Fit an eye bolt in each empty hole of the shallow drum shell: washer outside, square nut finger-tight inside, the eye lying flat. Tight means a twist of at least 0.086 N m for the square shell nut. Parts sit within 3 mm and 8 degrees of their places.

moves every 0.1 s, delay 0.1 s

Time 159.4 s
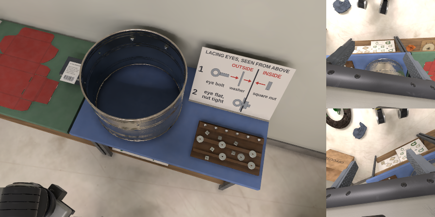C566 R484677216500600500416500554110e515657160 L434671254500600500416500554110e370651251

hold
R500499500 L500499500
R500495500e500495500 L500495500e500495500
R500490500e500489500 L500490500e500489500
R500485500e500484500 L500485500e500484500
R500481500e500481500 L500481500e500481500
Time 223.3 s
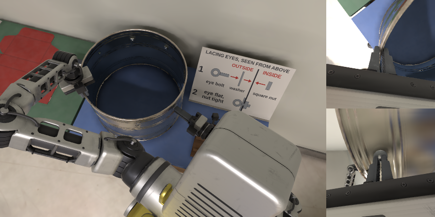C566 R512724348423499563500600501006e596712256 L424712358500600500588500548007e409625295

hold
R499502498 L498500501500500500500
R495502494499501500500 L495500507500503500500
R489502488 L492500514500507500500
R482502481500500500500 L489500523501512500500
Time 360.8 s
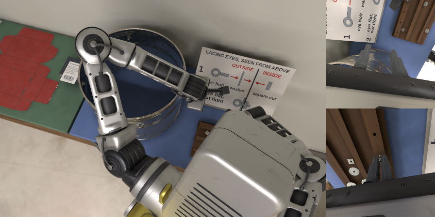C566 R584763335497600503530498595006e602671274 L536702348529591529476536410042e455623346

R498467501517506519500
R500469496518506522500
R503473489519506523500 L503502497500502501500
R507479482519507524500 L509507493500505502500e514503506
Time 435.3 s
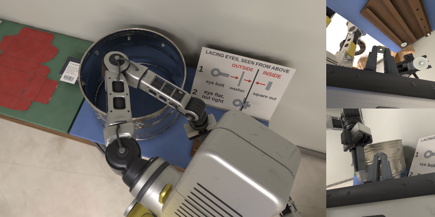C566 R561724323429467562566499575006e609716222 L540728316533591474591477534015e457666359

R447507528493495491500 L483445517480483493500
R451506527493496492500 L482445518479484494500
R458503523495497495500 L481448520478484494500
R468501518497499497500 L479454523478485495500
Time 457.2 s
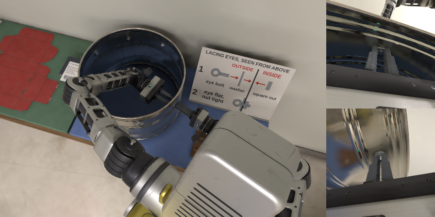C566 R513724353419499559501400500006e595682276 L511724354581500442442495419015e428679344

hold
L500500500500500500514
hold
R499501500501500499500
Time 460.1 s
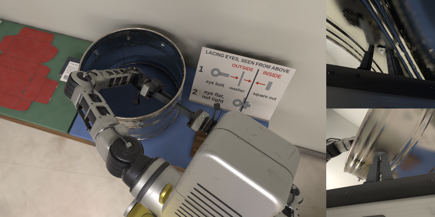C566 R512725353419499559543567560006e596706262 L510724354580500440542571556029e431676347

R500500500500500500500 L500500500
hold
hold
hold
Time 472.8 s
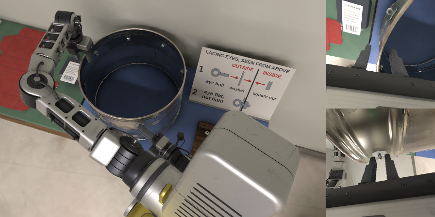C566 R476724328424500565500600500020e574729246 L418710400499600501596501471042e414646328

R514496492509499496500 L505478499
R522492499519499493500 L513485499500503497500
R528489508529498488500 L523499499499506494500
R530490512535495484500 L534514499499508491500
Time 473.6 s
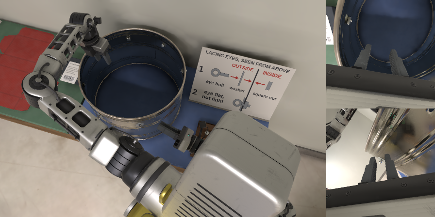C566 R497721330412491546530564570020e593717252 L442714398517599497587484454042e414650330

R538528499522484468500e528450522 L556515495500513490500
R544533500517485467500 L556510494501513491500
R549534501512486467500 L556507493502513492500
R553533502508488468500 L557502491502514492500
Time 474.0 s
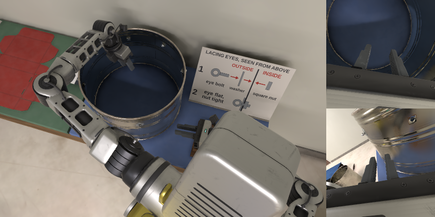C566 R515734330407525525531522592020e606697260 L466720395529595493573473437042e416659335

R556530503505490469500 L557498489502515493500
R559526504502493470500 L555495488503515494500
R561522504500495471500 L554493486504515494500
R563517503498496473500e498462509 L553490483504516494500
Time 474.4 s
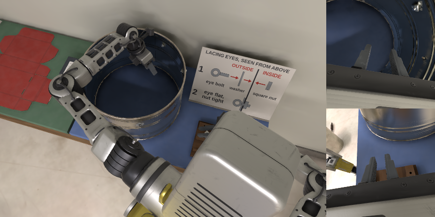C566 R541746331425564516524504597020e610678265 L491719390537592489554469422042e423671341

R564513502497497474500 L552487481505516495500
R565508501496499475500 L550485478506517496500
R565503499496501475500e500477500 L548483475507518497500
R564497497495502476500e505487495 L545481473509518499500
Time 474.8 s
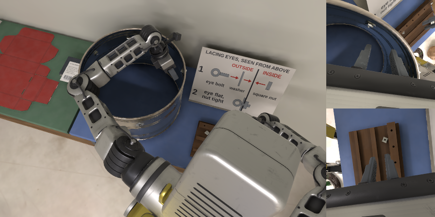C566 R570751331455589510522500598020e610663268 L514713380540591486530473408042e433680347

R564494495494503477500e507492492 L542479470510519499500
R562493495495504479500e506496494 L540471466512520499500
R556496495495504481500e504500496 L529474464514521503500
R541505497496503485500e501507500 L517477467516520506500
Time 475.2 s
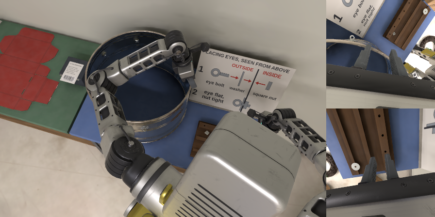C566 R598749328487599504527500596020e612659265 L531704366535593492501491400042e447684353

R525516498497502490500e500513502 L507478471518519508500e520480511
R512519498499501495500e498515502 L500482478517515508500e510475508
R503516499 L496488486512509506500e503477505
R499510500 L496494493506504503500
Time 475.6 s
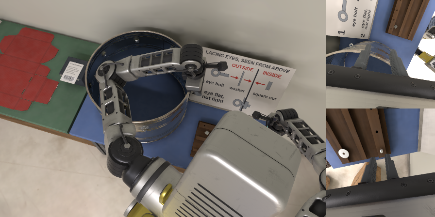C566 R608754327500600500529500596020e612663265 L533695355524597509475515404042e456677357

R499504500 L498498498502502501500
hold
L500500500
hold
Le496493500
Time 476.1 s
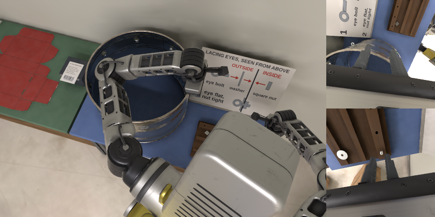C566 R608756327500600500529500596020e612665265 L532694354523597512472518406042e456673358

Le492481499
Le489478499
R500501500 Le490477499
Re501501500 Le492478498
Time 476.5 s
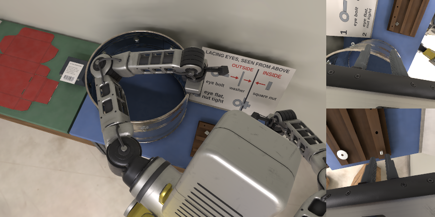C566 R608756328500600501529500596020e612665265 L532694354523597512472518406042e453667358

Le493477497
Le495480497
Le495479496
L500500500e495478495
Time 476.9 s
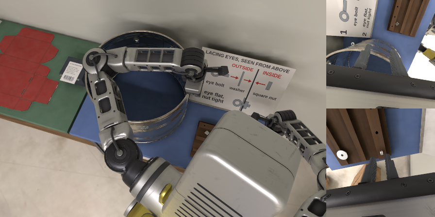C566 R608756327500600500529500596020e612665265 L532694354523597511472518406042e450658357

Le496479495
Le497480495
Le498478494
Le499480494
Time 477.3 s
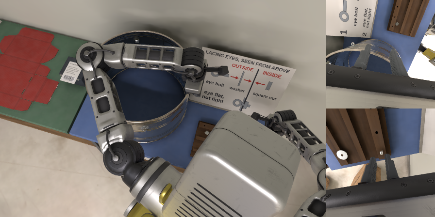C566 R608756327500600500529500596020e612665265 L532694354523597511472518406042e448648355

Le499479493
Le500478492
Le501477491
Le502476490
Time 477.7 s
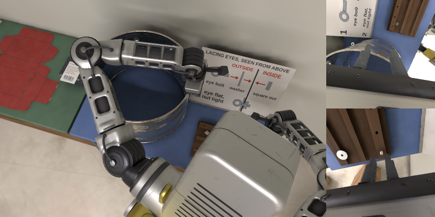C566 R608756327500600500529500596020e612665265 L532694354523597511472517406042e448636350

Le503475489
Le504475488
Le504480490
hold
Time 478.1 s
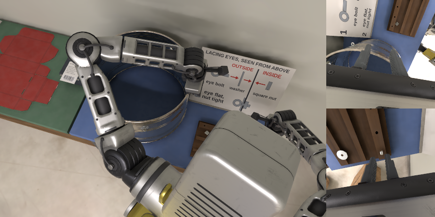C566 R608756327500600500529500596020e612665265 L532694354523597511472517405042e449628347

hold
hold
R500507500
R501515501
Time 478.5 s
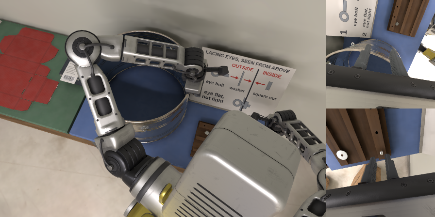C566 R608756328500600500529500596020e612665265 L532694354523597511472517405042e449626346

R502522501
R502523500
R501518500
R500510500
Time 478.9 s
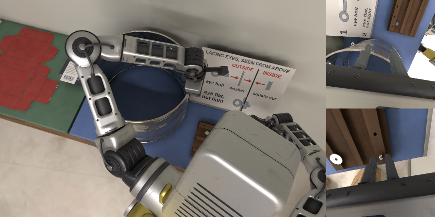C566 R608765328500600500529500596020e610671266 L532694354523597511472517405042e449626346

R500504500
hold
hold
hold
R500500500500500500480
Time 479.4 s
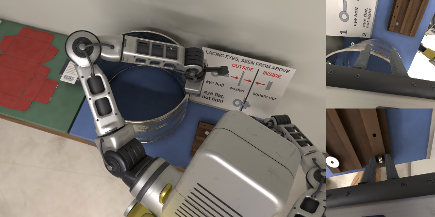C566 R608767328500600500529500596020e610674267 L532694354523597511472517405042e449626346

hold
hold
hold
R500498500
R500495500
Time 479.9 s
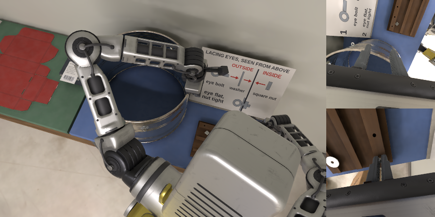C566 R608767328500600500529500596006e610673267 L532694354523597511472517405042e449626346

R500489501501501501500
R499482501504501504500
R498475502509503509500
R496468502513505515500
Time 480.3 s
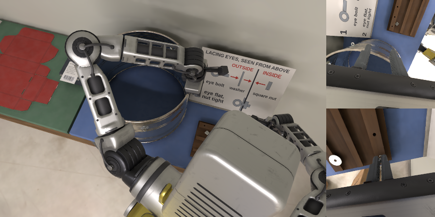C566 R608763328497600503530498595006e612670265 L532694354523597511472517405042e449626346

R494466499516506519500 L503502498
R491469493518506521500 L508506494500501501500e510504506
R489474485519506523500 L516513487500502502500e520508512
R487480476519506524500 L526521480500502502500e533511516
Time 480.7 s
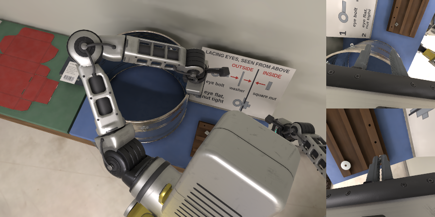C566 R605749327474592528540485590006e624667247 L534695353523597511472517406042e451626347

R486484470518506524500 L533526474499503502500e545509514
R486485467517505525500 L537529470499503503500e554504509
R486485466517504525500 L538530469499503503500e559502503
R487485465517504525500 L539530468498504503500e560506499
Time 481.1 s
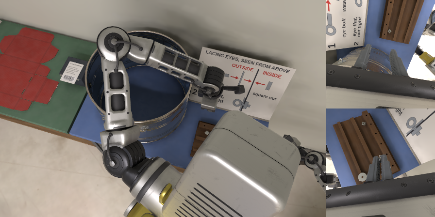C566 R599740315449567554555478580006e631676219 L547706342519598509467515407042e470629352

R487485464517503526500 L539530469498504503500e559509495
R487485464517502526500 L539531469499504502500e558512490
R487484463517502526500 L538531469499504502500
R488483463517501526500 L538530469499504503500
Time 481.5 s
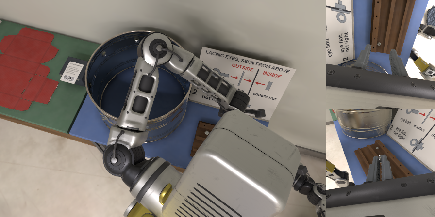C566 R593732298433523571568482571006e624689192 L566721326514599506460511409042e503635348

R489484463517500527500 L539530470499503503500
R490484462517499527500 L539530470499503503500
R491484462516499525500e491510490 L538531470499504503500
R492485464515498523500 L537531471499504502500
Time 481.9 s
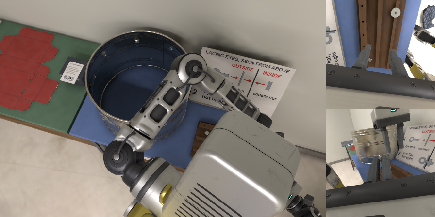C566 R589726283432484572573491567006e620693185 L581733314509600504456507410042e519645341

R494489471512498519500 L533531475499503502500
R495493480509498514500 L527532480499503503500
R497496489505499508500e497506501 L518533487499504503500e516537480
R498499495e498503500 L509533495499504502500e507536489
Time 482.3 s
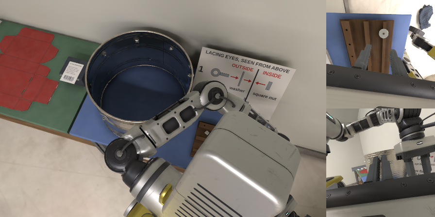C566 R586720271440453564573499568006e617697183 L595747302504600502451503413042e534660328

R499500499501500501500 L502528500500503501500e501530495
L500519501500502501500e501521496
L500511501e500512498
hold
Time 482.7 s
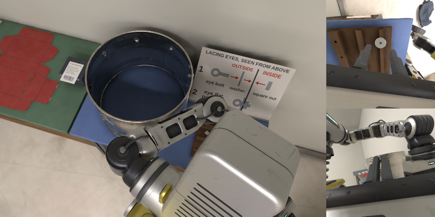C566 R586720270441450563573500568006e616698183 L597759300501600500447501415042e536673324

hold
hold
L500508501
L499516501
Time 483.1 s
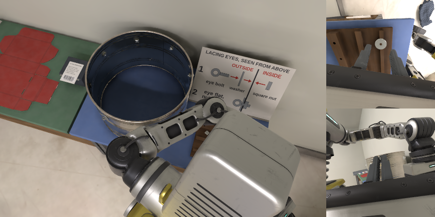C566 R586720270441450563573500568006e616698183 L597760300501600500447501415042e536674324

L499522500e499519495
L499523501e497523495
L499518500
L499510501
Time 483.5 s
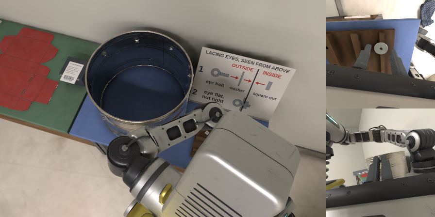C566 R586720270441450563573500568006e616697183 L597769300501600500447501415042e535682322

L499504500
hold
hold
hold
L500500500500500500460
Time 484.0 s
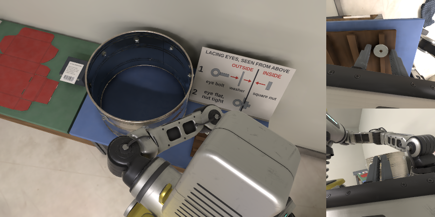C566 R586720270441450563573500568006e616698183 L596772300501600500447501415042e535684321

L500500500500500500460
L500500500500500500469
hold
L501498500
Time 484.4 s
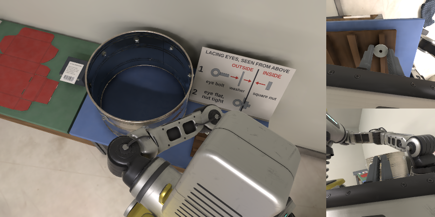C566 R586720270441450563573500568006e616698183 L596772300501600500447501415030e535684321

L501493500499501500500
L501483500497504497500
L501471499494509492500
R500500504 L499460501490515486500
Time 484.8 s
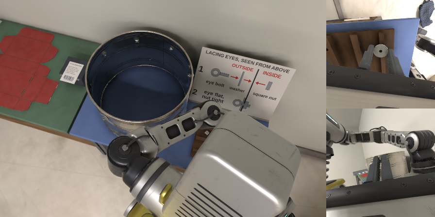C566 R586720270441450563573500568006e616698183 L597766300505600497443500418030e534682324

R500500511 L494452506486521481500
R500499522 L489448512485524477500
R501499534 L483447517486525474500
R502500544 L479448521487524472500
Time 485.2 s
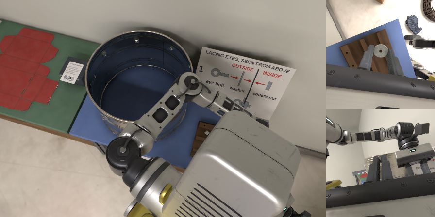C566 R586720277441450563573500568006e616700186 L593745303530592473421507439030e518673344

R503500551 L477449523489523470500
R503500551e500516539 L477451523491520469500
R503500547 L478454522492517469500
R502500538 L481462519494514474500
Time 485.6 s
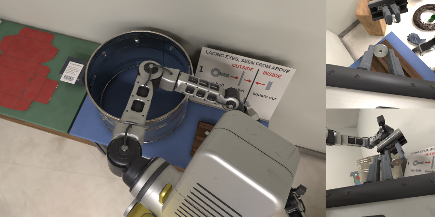C566 R587720298441449563573500568006e616708201 L584722313553566447415538463030e488677358

R501500526 L486473513496510482500
R501501514 L493485507498505489500
R501500505 L498495503499502495500
R500500501
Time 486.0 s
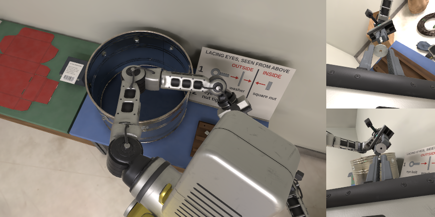C566 R588720308441450563573500568006e615711211 L579712318560549437423557471030e474684358

R500500500
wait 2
L502502497
L504504495
L507506492
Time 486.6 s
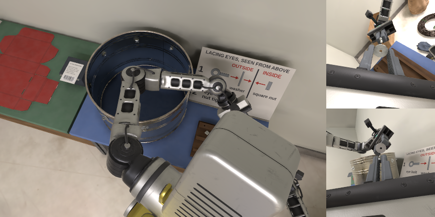C566 R588720308441450563573500568006e615711211 L579712318560549437423557471030e474685357

L510508489
L511510488
L511509489
L508507491
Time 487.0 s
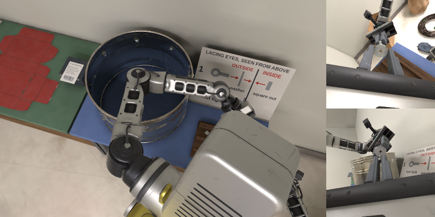C566 R588720308441450563573500568006e615711211 L583716313560549437423557471030e480687356

L505505494
L503502497
hold
L500500500
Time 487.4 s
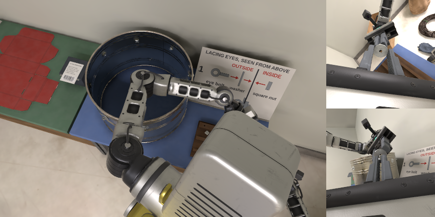C566 R588720308441450563573500568006e615711211 L585718311560549437423557471030e481688356

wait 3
L501501499
L502502498
L503503497
L503502497
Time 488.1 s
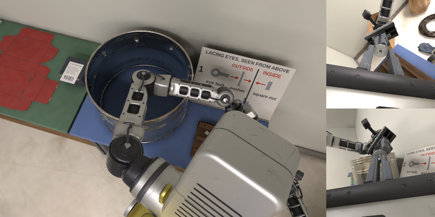C566 R588720308441450563573500568006e615711211 L586719310560549437423557471030e482688356

L502502497
L502502498
L502502498
hold
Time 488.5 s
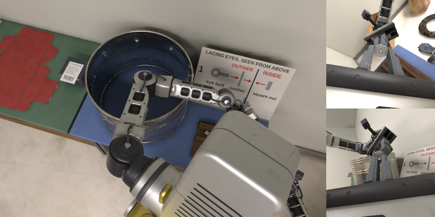C566 R588720308441450563573500568006e615711211 L587720309560549437423557471030e483689355

L501501499
hold
hold
L500500500500500500515
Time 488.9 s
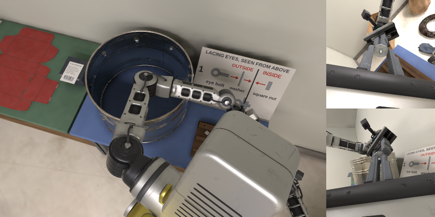C566 R588720308441450563573500568006e615711211 L587720309560549437423557471030e484689355

L500500500500500500512
hold
hold
L500499501
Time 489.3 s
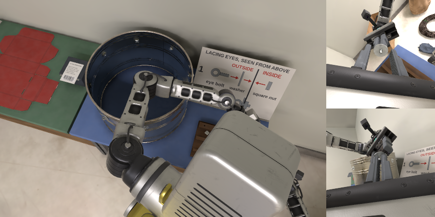C566 R588720308441450563573500568006e615711211 L587720309560549437423557471042e484689355

L498497503
L494496506
L489496510501501501500
L484497515503501502500
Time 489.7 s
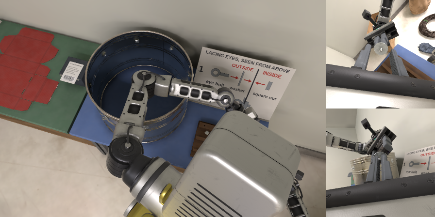C566 R588720308441450563573500568006e615711211 L586719310560549437423557471042e482688356

L477506519509502505500e484485506
L471519523515504508500e484482506
L466532526519506511500e486483505
L462541528523507513500
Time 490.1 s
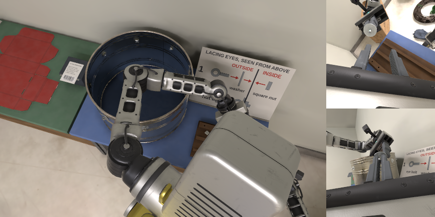C566 R588720308441450563573500568006e615711211 L575724320552564444417553484042e476683358

L461543529524508514500
L462543528524509515500
L467543525524509516500
L474542520523509517500
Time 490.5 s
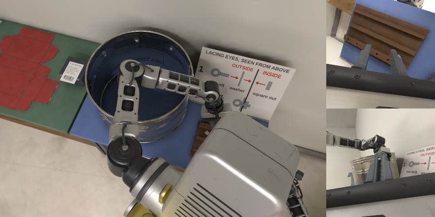C566 R588720308441450563573500568006e615711211 L558743332530590467407535512042e472678359

L484538513521509516500
L491534508518509515500
L495524504514507511500
L498515502509504507500
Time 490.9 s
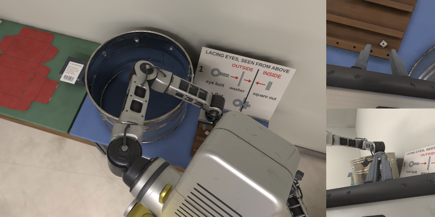C566 R588720308441450563573500568006e615711211 L551760338504600495406505532042e485679358

L499507501505501504500
hold
L500500500500500500500
hold
Le503496500
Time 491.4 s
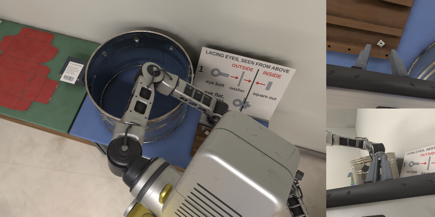C566 R588720308441450563573500568006e615711211 L551762338500600500406500534042e487679357

L500500499e507486501
L501500499e511479501
Le514475500
Le514473499
